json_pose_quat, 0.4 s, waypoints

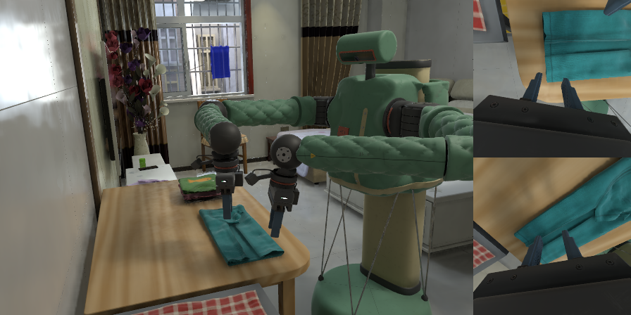R 826 159 104, 0 -3 -100, -57 -82 2, 39. L 759 280 78, 15 -11 -98, -51 -86 2, 39. Camera 1297 999 493, -50 -83 -24, -85 53 -5
{"right": {"position": [0.826, 0.159, 0.104], "rotation": [0.013, 0.954, -0.300, 0.003], "gripper": 0.039}, "left": {"position": [0.759, 0.280, 0.078], "rotation": [0.033, 0.961, -0.260, 0.088], "gripper": 0.039}}

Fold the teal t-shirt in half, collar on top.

{"right": {"position": [0.865, 0.250, 0.056], "rotation": [0.036, 0.988, -0.133, -0.065], "gripper": 0.042}, "left": {"position": [0.758, 0.281, 0.056], "rotation": [0.052, 0.988, -0.131, 0.057], "gripper": 0.042}}
